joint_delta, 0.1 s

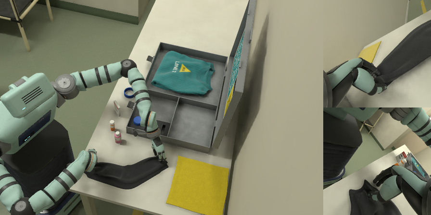R joints 102 38 -70 103 130 -76 -18, 428 63 18, 2 -3 -100, -52 85 -4, 24, tips 12 21 104, 18 57 105, 3 58 105. L joints 100 82 -84 99 91 -46 41, 657 273 20, 7 -4 -100, -94 34 -8, 23, tips 13 -22 104, 18 -57 105, 4 -58 105. Torso joints 96. Base. Camera 1063 -420 1426, -31 53 -79, 82 57 6

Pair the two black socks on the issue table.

R516505504506506502524508t500496500i500503500m500504500 L513508507502536479479508t500504500i500496500m500496500 B500500500
